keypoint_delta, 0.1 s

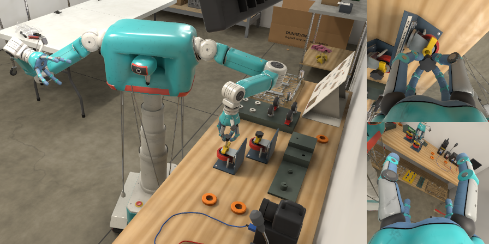R -498 663 1326, 88 33 -35, -44 29 -85, 126, tips 0 -73 123, 72 0 123, 0 72 123, -72 0 123. L 214 870 1188, -1 100 0, -68 0 -74, 27, tips 0 20 122, 20 0 122, 0 -21 122, -20 0 122. Base. Camera 1012, 2 56 83, 100 -3 0

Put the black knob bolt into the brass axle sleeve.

R500500500 L500506499509501514489500492t500483491i478501488m500524486r524501487 B500500500
